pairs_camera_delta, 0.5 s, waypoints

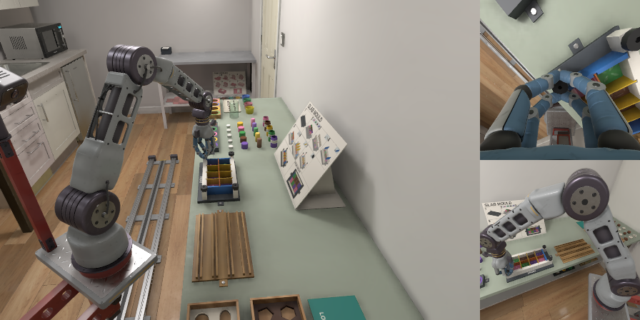R -157 -28 1331, 1 86 51, 87 24 -42, 0, tips 19 -5 146, 18 5 146, -18 4 146, -18 -2 145. Base. Camera 708, -1 -86 -50

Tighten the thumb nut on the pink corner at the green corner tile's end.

position x=+0 y=-1 z=+0 rotation rx=+0.3 ry=+56.7 rz=+33.4 thumb thumb_x=+0 thumb_y=+20 thumb_z=-11 index index_x=+0 index_y=-27 index_z=-17 middle middle_x=+0 middle_y=-27 middle_z=-16 ring ring_x=+0 ring_y=+24 ring_z=-15 | base forward=+0 left=+0 turn_left=+0.0
